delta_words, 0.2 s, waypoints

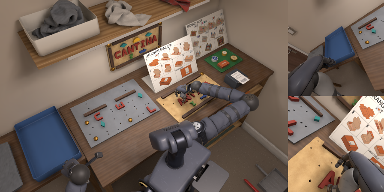R 219 1199 987, 0 100 0, -60 0 80, 32, tips 14 14 124, 15 78 125, 7 44 67, -10 41 59, -22 40 53. L -324 994 384, 0 100 0, 74 0 -67, 96, tips 15 12 123, 21 -106 124, 4 -106 125, -13 -107 122, -28 -104 102. Base. Camera 1246, -2 76 65, 100 3 0

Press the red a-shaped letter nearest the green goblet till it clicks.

R left 4 down 4 away 6 open 1t500499500i500500500m500500506r500499504l501500502 L left 1 down 1 away 1 tipaway 0 B500500500
